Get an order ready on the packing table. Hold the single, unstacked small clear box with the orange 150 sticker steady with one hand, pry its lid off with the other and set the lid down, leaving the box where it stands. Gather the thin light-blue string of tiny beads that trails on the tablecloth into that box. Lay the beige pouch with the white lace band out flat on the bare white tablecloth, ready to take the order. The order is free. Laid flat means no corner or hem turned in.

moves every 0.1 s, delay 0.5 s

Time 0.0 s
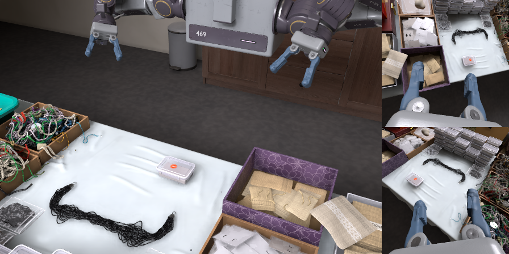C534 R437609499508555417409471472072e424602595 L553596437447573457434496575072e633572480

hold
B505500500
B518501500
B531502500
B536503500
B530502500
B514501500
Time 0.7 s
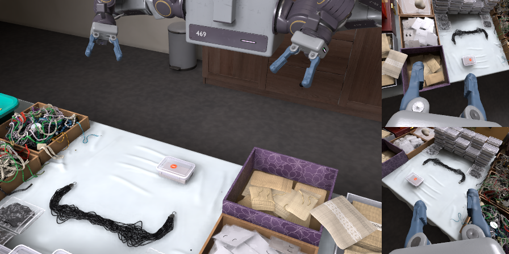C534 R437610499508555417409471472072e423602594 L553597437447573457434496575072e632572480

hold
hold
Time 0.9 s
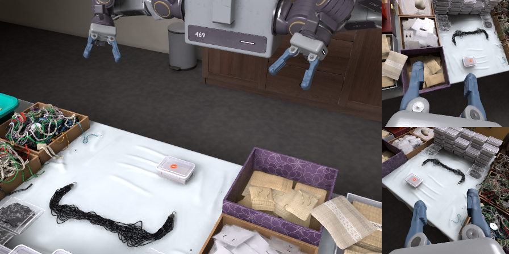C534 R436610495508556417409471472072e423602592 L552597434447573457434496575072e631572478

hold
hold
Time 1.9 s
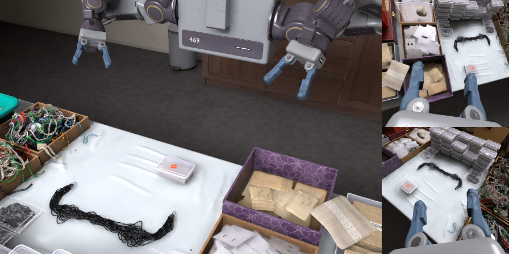C534 R432609485508555417409471472072e418602581 L548596424447573457434496575072e627572467

R524521485502485495500 L465526516501519494500
R526524483502484494500 L462528518501521494500
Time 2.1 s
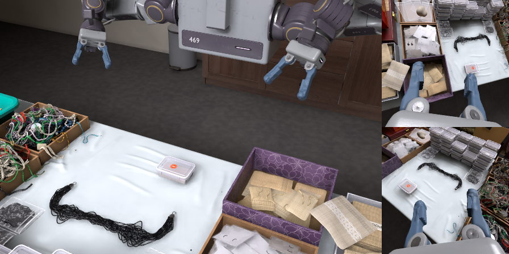C534 R432610485509555417409471471072e418602581 L548597424446573458435496576072e627571467

R527526483502484493500 L461531518501522494500
R527528483502484493500 L461532518501522495500
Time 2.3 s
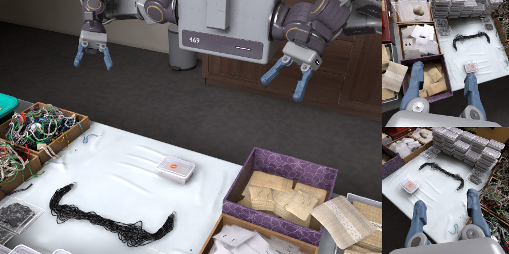C534 R434612483513556418409473467072e418600581 L544599425446574461439497579072e626570466

R527530483501484493500 L461535518501522496500
R526532483501484493500 L461536519500522497500
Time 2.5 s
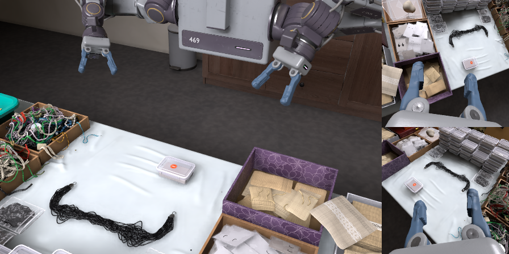C534 R438615481522557421412476459072e417595580 L538604428445577468448499586072e622568463

R526534483501484493500 L461538519500523498500
R526536484501484493500 L461540518501523499500
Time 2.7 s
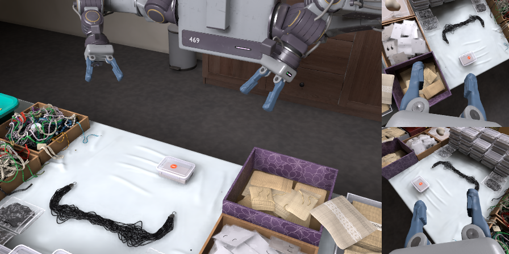C534 R443620477532557424416480450072e415590577 L531609431444579475460500592072e617565459

R526538484500484493500 L461542518501523500500
R526540484500485493500 L461544518501523500500
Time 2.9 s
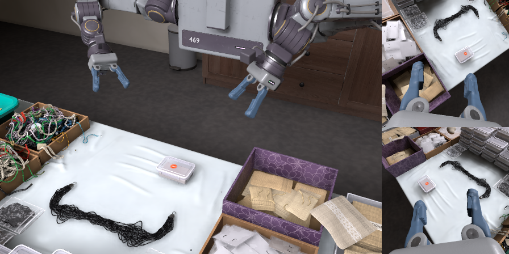C534 R447624475539556427419484443072e414587575 L526614434444581482470501595072e614564457

R526540484500485493500 L462546518501522501500
R525541485500486493500 L462548518501522502500
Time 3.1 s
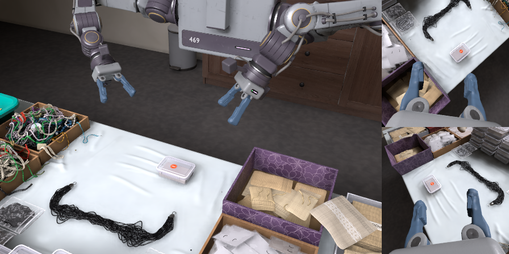C534 R453631471551555434426488434072e412578563 L517622438444582491487501599072e604562451

R524540486500486494500 L463547517501521503500
R522537488500487494500 L466544516500520503500
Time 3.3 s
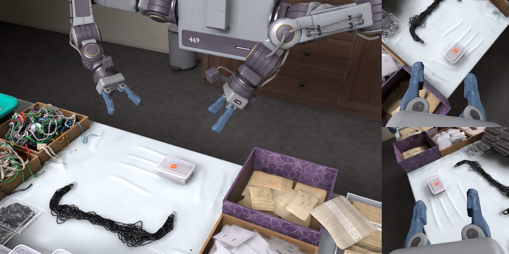C534 R458638468560553440433492426072e411577552 L509630441444583500501501600072e596564447

R518529490500490495500 L473535513500516502500
R513521493500493496500 L481525510500511502500
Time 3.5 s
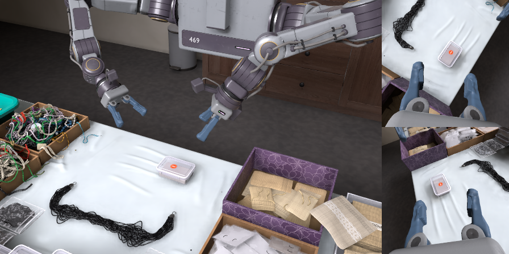C534 R461644465565551444438494422072e412578547 L504636444445583507512500599072e591565445

R507512496 L490513505
L496506502500502501500
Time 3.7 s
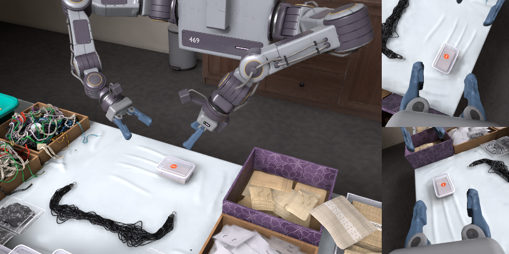C534 R465651463572548451445497417072e413582537 L497645447446583515526499597072e582569442

hold
hold
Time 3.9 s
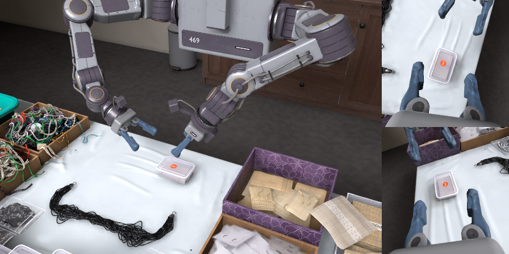C534 R469658460578546457452499412072e415587529 L491653450447582522537500593072e574574440

hold
R501504500 L499501500
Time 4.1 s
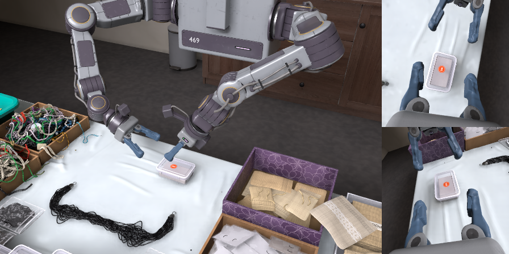C534 R472661459581544460456500410072e418593524 L488657451447581526544500590072e567579440

R502509500 L499503500
R504517499 L497507501
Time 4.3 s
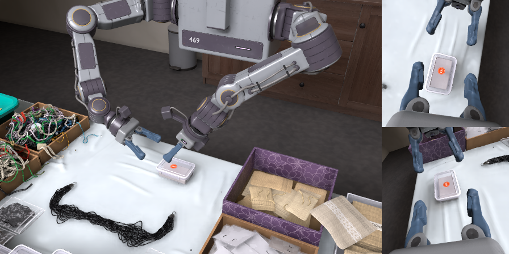C534 R472662459581544460456500410072e418593524 L487658452447581526544500590072e567579440

R505524498 L496509502
R507527498 L495511503
R508527497 L495512503
